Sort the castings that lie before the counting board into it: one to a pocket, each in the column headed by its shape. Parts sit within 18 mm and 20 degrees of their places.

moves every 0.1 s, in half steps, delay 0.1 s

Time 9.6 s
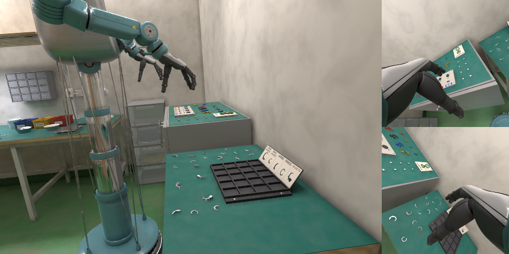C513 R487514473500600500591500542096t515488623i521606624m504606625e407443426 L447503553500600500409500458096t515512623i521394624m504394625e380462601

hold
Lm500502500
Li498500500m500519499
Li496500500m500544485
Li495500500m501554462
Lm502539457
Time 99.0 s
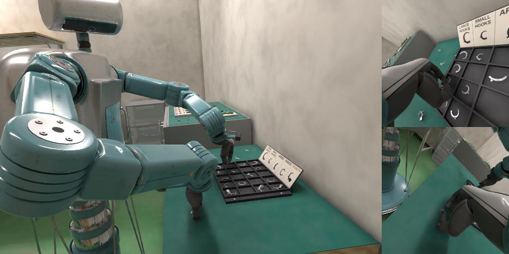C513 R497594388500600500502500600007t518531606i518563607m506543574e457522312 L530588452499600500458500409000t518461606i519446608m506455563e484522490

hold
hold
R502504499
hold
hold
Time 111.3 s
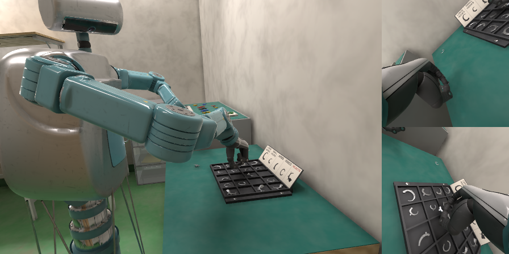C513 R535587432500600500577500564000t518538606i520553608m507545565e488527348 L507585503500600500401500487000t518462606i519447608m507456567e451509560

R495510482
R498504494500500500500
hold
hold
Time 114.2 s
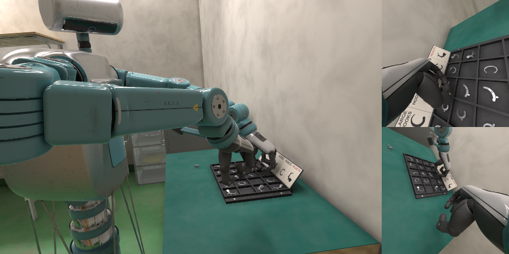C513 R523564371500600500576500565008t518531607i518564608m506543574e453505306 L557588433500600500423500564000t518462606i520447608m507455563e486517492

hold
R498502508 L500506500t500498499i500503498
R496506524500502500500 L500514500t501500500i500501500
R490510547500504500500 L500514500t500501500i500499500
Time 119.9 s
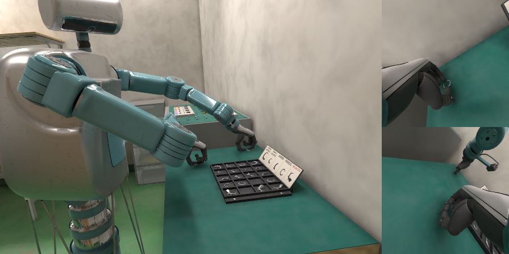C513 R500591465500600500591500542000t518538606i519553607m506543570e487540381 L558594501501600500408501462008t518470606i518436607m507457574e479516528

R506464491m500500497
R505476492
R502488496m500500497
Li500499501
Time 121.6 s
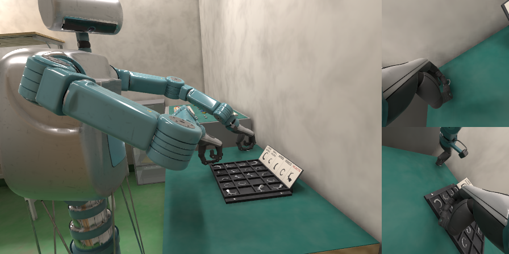C513 R516584441500600500591500542000t518538606i519553608m506545563e489532355 L558594501501600500408501462000t518462606i519447608m507457574e479516528

R539500439 Lt500496500
R539500439 Lt500500499
R539502439 Lt500498498i500503498m500500498
R539504439 Li501504498m500500497
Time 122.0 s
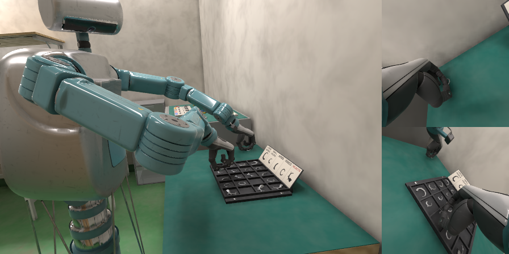C513 R524584428500600500591500542000t518538606i519553608m506545563e486529344 L558594501501600500408501462000t517461607i519448608m507457574e479516528

R538504437 L499496498t501496498m500500497
R539504439e487478461 L498488501m500500497
R538510440 L499476506i500504498m500500497
R535514444 L498466508m500500497
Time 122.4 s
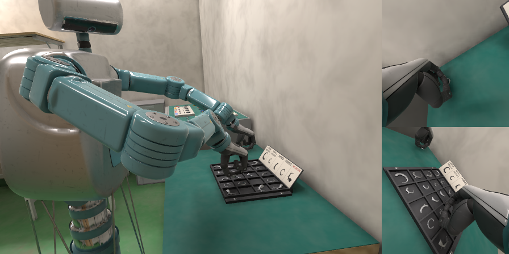C513 R532585415500600500591500542000t518538606i519553608m506545563e483525336 L558592501500600500408500462000t518461606i520448608m507457570e478515529

R527516457 L497464509
R518514472 L497468509m500500497
R509510487 L497482507e500482507
L498494501m500500497
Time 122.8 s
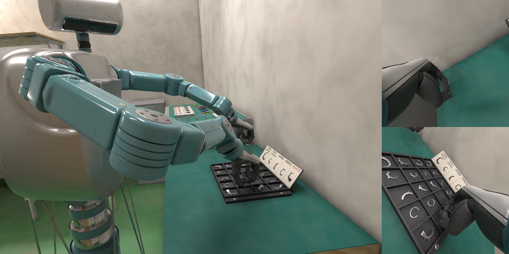C513 R537588407500600500591500542000t518538606i519553608m506545563e481525333 L558585503501600500408501462000t517461606i519448608m507457567e477511533

hold
hold
Lm500499499
hold
R500502500500498500500t500502499 L501500497
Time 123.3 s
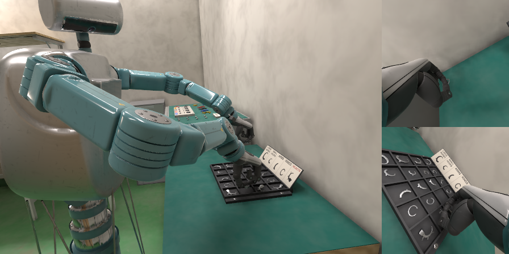C513 R537588407500600500591500542000t518538606i519553608m506545563e481525334 L557585503500600500408500462000t517461606i519448608m507456564e478510532

R500508500t500501500i500499500 L497498481500502500500
R499514498t500499500i500501500 L494498457500504500500
R499512498t500498500i500502500 L488496429501506502500
Rt500498500i500503500 L485496410501508502500
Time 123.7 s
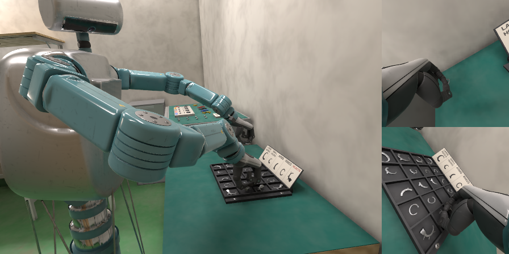C513 R537590407500600500590500543000t518537606i519553608m506545563e481526334 L556585495500600500407500464000t517461606i519448608m507456564e479511529

R500500500t500497500i499504500 L486496400500510500500e520500454
R499496498t500492500i499509500m500499505 L486496400500512500500e520498449
R496484491t499487500i498514500m500499506 L484496398500512500500e518500446
R491466479t499485502i498517500m500500506 L483498399500510500500e517504441
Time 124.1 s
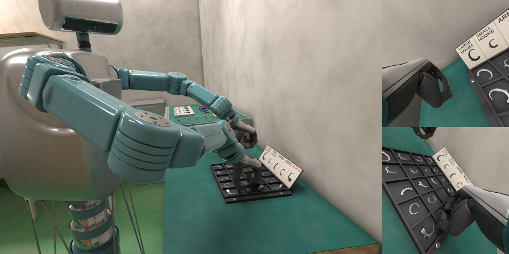C513 R537589406500600500590500543010t517529606i518563608m506544567e480525333 L553584473500600500404500472000t517461606i519448608m507456564e483511519

R483444459t498485505i498517503m500500506 L483500399498510501500e515506438
R475430440t496485511i498514508m500499505 L486500400500510500500e513506435
R471434429t498491506i499509508 L484500398500512500500e511508431
R468448425 L483502399500512500500e507510429
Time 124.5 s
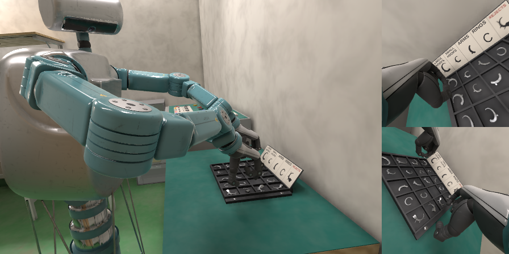C513 R532576395500600500590499543038t514511616i515583615m506544573e474517322 L550584452500600500402500479000t517461606i519448608m507456564e486512505

R470458424t500499500i500501501m500500501 L484502401499510498500
R468462425t501499500 L486504400499510498500e492530424
R468464425 L486510400500510500500e484548423
R472468430 L485514407500510500500e477552424
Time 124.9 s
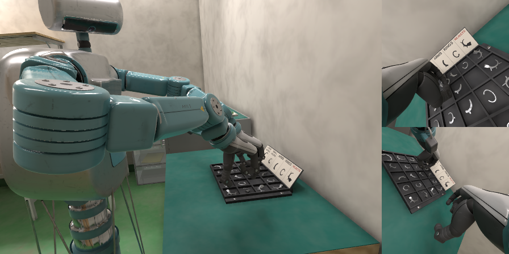C513 R526568379500600500590499543039t515509615i515584616m506544574e460509310 L547585431500600500401500486000t517461606i519448608m507456564e485518489

R478478447 L488518429500508500500t500498499i501505497e477542439
R486486466 L492516455499506498500e480530458
R494492483 L497510481e490518480
hold
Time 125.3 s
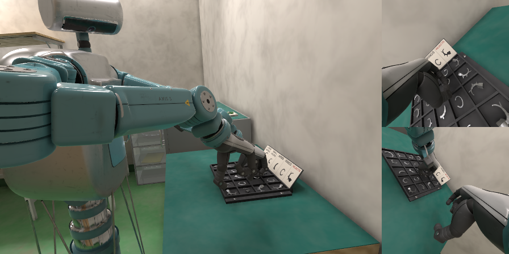C513 R522564371500600501590500543039t516509615i515584616m506544574e452505306 L545588420500600500400500491000t517461606i519449608m507456564e481525479

L502500499
hold
hold
L498510501t500499499i500502498
L498516501t500499500i500501500
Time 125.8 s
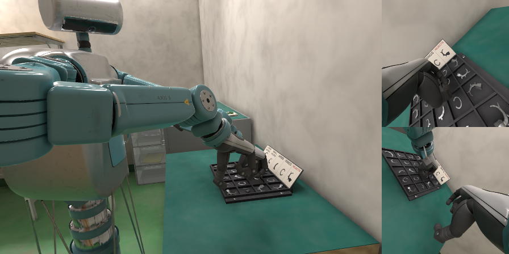C513 R523564370500600500590500543039t516509615i515584616m506544574e452505306 L545588420500600500400500491000t517461606i519449608m507456564e481525479

L500514500t500501500i500499500
Lt500502500i500498500
L500500500t500503500i500497500
L498494501t500506500i499492500m500501503
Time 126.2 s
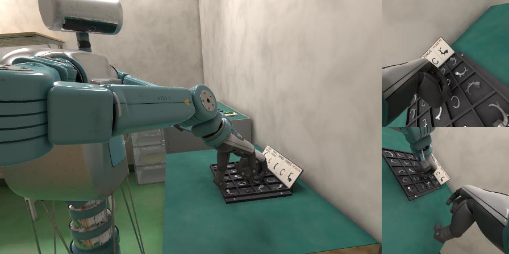C513 R523564370500600500590500543039t516509615i515584616m506544574e452505306 L545590420500600500400500491000t517462606i519447608m507456564e481526478

L495482510t500511501i499487500m500500506
L489468524t499515500i498484499m500501507
L478456547t498515502i498483500m499500506
L468448565t497515508i497483506m499500504
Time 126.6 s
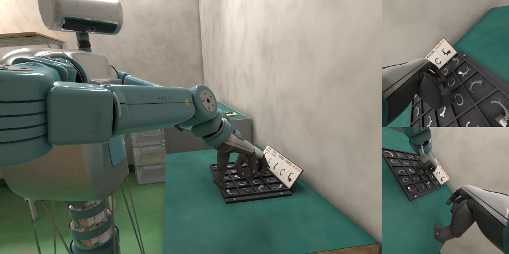C513 R523564370500600500590500543039t516509615i515584616m506544574e452505306 L543586423501600500400500491017t517476607i518432608m507457570e483525487

L463454579501500502500t497514511i498490507m500500503e511480602
L459464584t498507505i499493506e503482600
L458472586t499503501i500497503m500500501e493486597
L458474586e485486595
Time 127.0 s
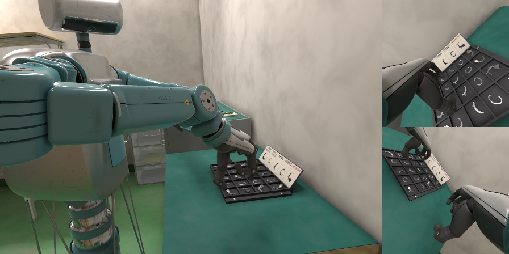C513 R523564370500600500590500543039t516509615i515584616m506544574e452505306 L535577440501600500400501491038t514490616i515417615m506457574e483521509

L460474585t501501500e480486591
L460474585e475486590
L458476586e468484587
L457478585t501500500e463484586
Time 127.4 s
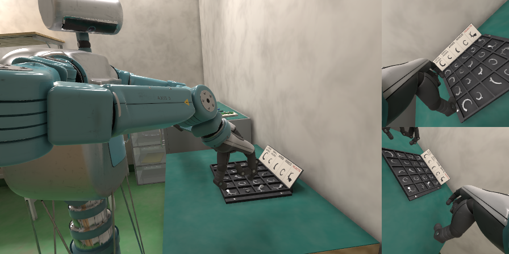C513 R523564370500600500590500543039t516509615i515584616m506544574e452505306 L526571457501600500400501491040t515491615i515416616m506457574e478518528

L459478584e458482582
L460480585e451482579
R500500500 L460480583e445480578
L462482577
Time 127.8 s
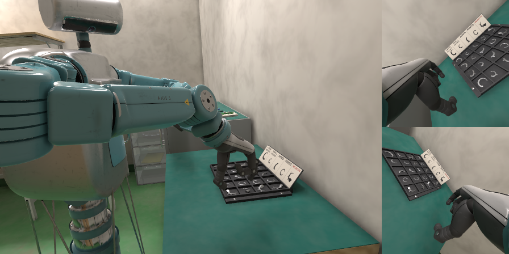C513 R523564370500600501590500543039t516509615i515584616m506544574e452505306 L517566475500600500400500491040t515491615i515416616m506457574e467515545

L471488559
L482492538
L492496517
L499498506
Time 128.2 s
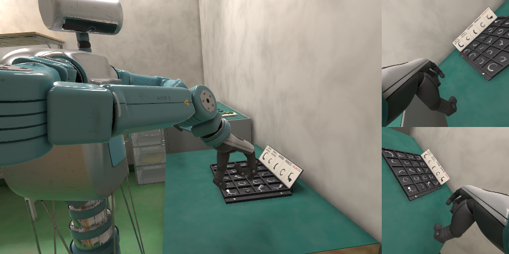C513 R523564370500600500590500543039t516509615i515584616m506544574e452505306 L512564486500600500400500491040t515491615i515416616m506457574e460513553

hold
hold
hold
hold
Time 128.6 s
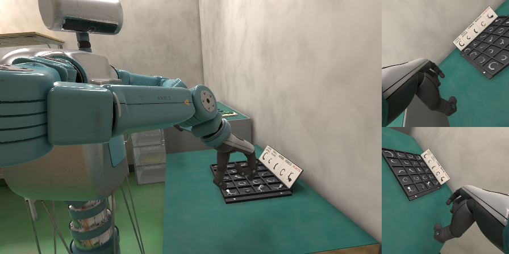C513 R523564370500600500590500543039t516509615i515584616m506544574e452505306 L512564486500600500400500491040t515491615i515416616m506457574e460513553

hold
hold
hold
hold
